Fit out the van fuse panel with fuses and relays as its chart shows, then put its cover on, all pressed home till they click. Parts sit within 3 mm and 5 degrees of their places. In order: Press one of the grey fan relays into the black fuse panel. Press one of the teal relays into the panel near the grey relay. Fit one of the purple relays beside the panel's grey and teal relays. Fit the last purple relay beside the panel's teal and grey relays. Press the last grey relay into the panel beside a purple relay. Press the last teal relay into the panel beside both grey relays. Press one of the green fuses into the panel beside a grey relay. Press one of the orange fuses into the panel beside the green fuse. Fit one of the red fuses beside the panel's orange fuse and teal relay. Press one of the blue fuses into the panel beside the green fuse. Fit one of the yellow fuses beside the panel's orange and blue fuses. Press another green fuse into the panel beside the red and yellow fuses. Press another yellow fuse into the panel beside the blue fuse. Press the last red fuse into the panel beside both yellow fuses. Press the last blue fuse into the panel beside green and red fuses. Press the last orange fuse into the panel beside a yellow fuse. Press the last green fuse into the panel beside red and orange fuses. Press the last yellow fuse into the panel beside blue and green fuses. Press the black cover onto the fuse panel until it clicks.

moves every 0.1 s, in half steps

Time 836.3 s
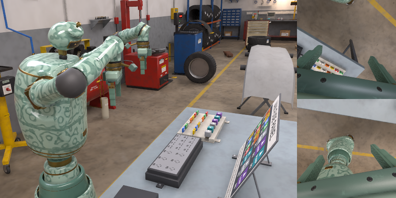C519 R466589515501600500493501400110e441552448 L493582612500600500506500600110e455543671

hold
B501500499
B503499496
R500500500 L500500500 B506499493
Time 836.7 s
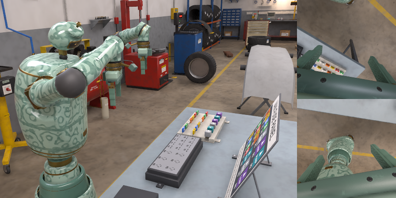C519 R466589514501600500492500400110e441552448 L494582611500600500507500600110e456543671

B509498489
B512497486
B515497482
B518497479
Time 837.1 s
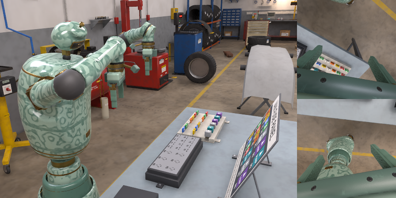C519 R469589508501600500488501401110e441552444 L501582604500600500512500599110e465543666

B521496476
B523495474
B524495472
B525494471
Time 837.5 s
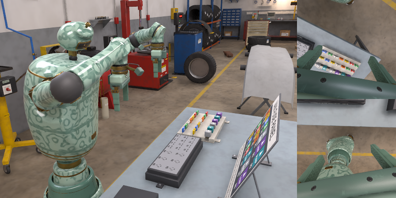C519 R474590498501600500480501402110e441552437 L513582592500600500519500598110e481543656

B526494469
B527494468
B527494468
B528494468
